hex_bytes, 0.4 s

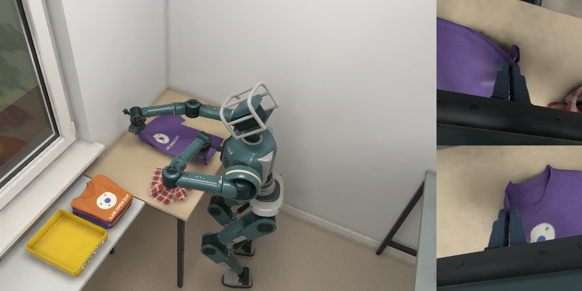R -340 1572 1666, -5 94 34, 41 -29 87, 4. L 37 1573 1492, 4 96 29, -40 28 -87, 4. Base. Camera 1649, 5 70 71, 100 -7 0

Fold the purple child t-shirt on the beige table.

7D66588F18457F680FF118119AD9017AF800806F20800800800
